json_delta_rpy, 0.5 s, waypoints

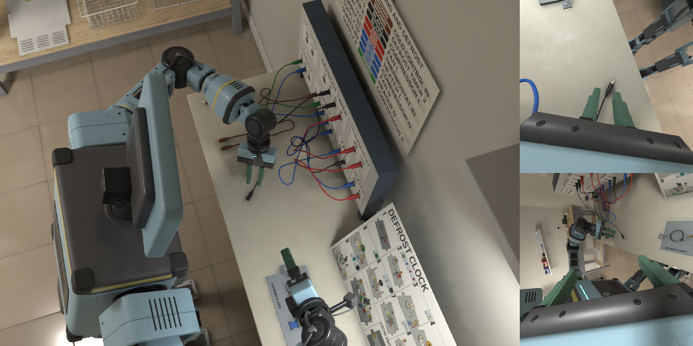R 407 -232 388, 2 84 -55, 23 -54 -81, 110. L 411 147 86, -25 -42 -87, -86 51 0, 23. Base. Camera 257 -527 1623, 10 41 -91, 96 -29 -2

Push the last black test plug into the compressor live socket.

{"right": {"position": {"x": -0.8, "y": -0.3, "z": 0.4}, "rotation": {"roll": -0.4, "pitch": -0.5, "yaw": -0.3}}, "left": {"position": {"x": -10.5, "y": 2.5, "z": -32.5}, "rotation": {"roll": -0.1, "pitch": 0.1, "yaw": -5.7}}, "base": {"forward": 0.2, "left": -0.4, "turn_left": 0.0}}
